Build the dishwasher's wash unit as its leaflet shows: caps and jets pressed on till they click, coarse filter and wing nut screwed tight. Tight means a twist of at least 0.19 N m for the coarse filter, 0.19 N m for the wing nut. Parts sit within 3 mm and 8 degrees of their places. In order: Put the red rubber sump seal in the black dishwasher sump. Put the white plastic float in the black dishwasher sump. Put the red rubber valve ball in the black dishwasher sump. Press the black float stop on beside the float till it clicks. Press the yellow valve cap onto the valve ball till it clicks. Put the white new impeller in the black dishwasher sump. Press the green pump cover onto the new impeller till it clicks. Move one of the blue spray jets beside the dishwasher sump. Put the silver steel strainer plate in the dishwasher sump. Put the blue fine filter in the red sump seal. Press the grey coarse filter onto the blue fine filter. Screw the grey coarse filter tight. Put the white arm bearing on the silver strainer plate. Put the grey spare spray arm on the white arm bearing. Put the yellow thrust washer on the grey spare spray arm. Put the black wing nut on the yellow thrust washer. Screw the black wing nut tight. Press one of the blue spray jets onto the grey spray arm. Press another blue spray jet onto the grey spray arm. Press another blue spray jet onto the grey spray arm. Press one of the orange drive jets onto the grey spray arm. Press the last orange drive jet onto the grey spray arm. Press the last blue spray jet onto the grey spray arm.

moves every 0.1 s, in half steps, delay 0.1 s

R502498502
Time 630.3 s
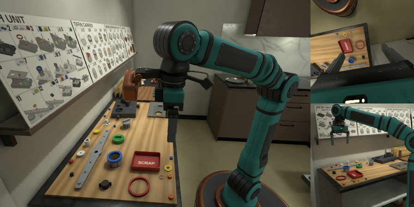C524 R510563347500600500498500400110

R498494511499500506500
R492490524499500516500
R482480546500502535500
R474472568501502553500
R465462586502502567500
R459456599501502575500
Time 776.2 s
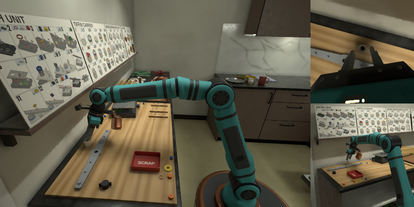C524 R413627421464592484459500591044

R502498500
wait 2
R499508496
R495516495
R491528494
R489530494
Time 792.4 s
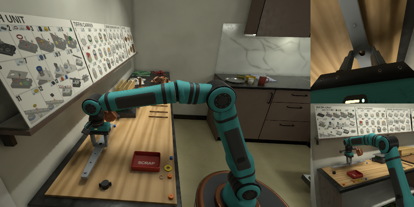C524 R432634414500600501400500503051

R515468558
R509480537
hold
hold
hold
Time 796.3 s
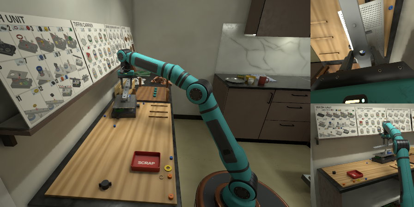C524 R449596526499600502400499492051

hold
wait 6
R502510498500500498500
R502522498
R502528498
R504524497
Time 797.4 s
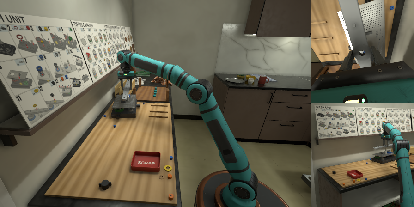C524 R449598525500600501400500492051

R504522497
R504524497
R502536498
R502546498
R502542498
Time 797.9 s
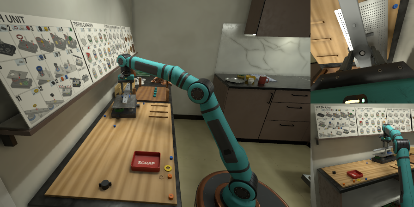C524 R449604525500600501400500492051

R502530498
R504514497
hold
hold
hold
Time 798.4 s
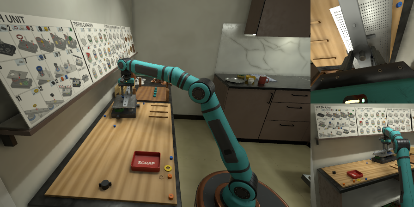C524 R449611525500600501400500492051

R502498498500500500515
R502498498500500500511
hold
hold
R502494498
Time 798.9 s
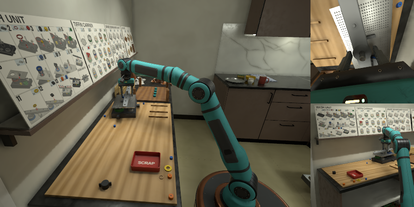C524 R449611525500600501400500492062

R502478498
R503462495
R511454482500498500500
R520456464500494500488
R530464442500488500500
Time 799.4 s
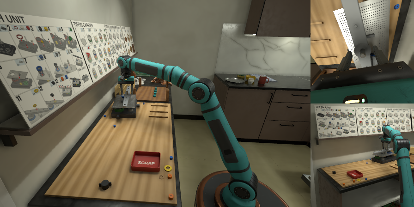C524 R449606524500600501400500492062

R540472420500484500500
R549482400500480500500
R558488384500478500500
R565492374500476500500
R566498370500476500500
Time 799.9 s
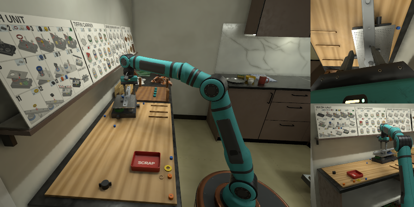C524 R458602506500600501402500480050

R566506368500476500500
R566512368500474500500
R566518368498474500500
R566520370498474500500
R564522369498476500500
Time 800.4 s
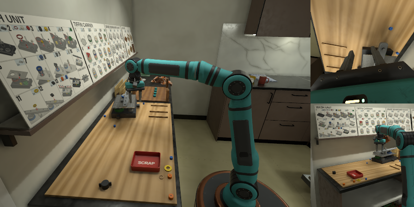C524 R470604480500600501407500462050

R564524369500476500500
R564524369500476500500
R564526371500474500500
R564526371498474500500
R564528371498474498500
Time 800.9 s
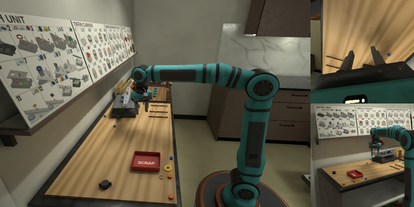C524 R482610453500600502415501447050

R564530371498476498500
R564530373498476500500
R564532373498476500500
R564532373498474500500
R562534373498474500500
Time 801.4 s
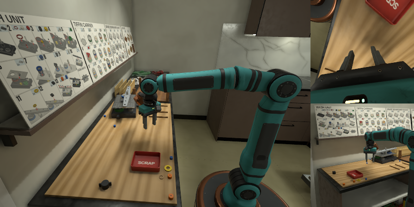C524 R495616427500600501426500433050

R562536373498474500500
R562538373498476500500
R562538373498476500500
R561540375498476498500
R559540379498476498500
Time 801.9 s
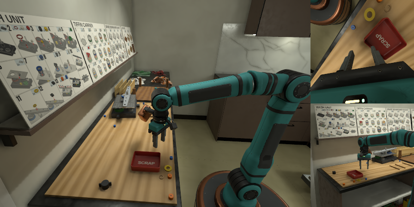C524 R507625402500600501439501421050

R553540397498480498500
R542536417498484500500
R528528444498490500500
R516520467
R507514484
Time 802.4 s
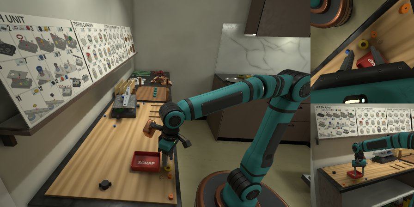C524 R516632384500600501449501414050

R503508493
hold
R502500500
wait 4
R502498502
R503500504
hold
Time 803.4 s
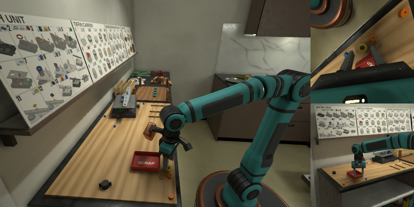C524 R516634382500600500450500414050

hold
hold
R500506500
R500514500500498500500
R500524500
R502530500
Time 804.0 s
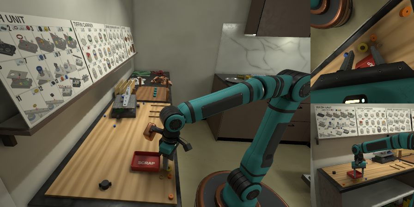C524 R516635383500600500450500413050

R502526500
R502520500
R502514500
hold
hold
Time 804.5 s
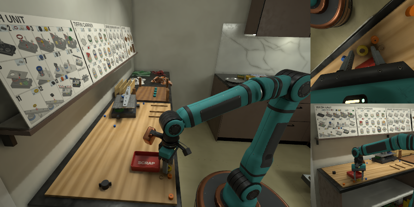C524 R516640382500600500450500413050

hold
R502498502500500500473
hold
hold
hold
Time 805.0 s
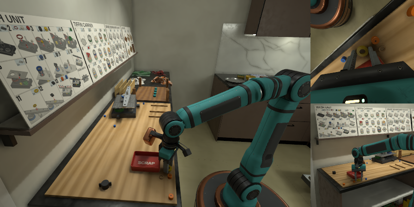C524 R516641383500600500450500413033

R502496500
R502486500
R502474500
R502456500
R502442502
R500438502
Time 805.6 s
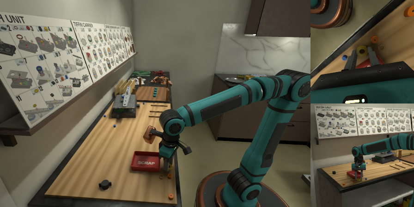C524 R516638382500600500450500413033

R500446502
R500464500
hold
hold
hold
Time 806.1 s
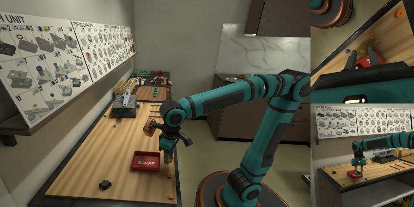C524 R516629383500600500450500413033

hold
R495494517500504500500
R484488537500506500500
R469482567500510500500
R458476591500514500500
R451472611500516500500
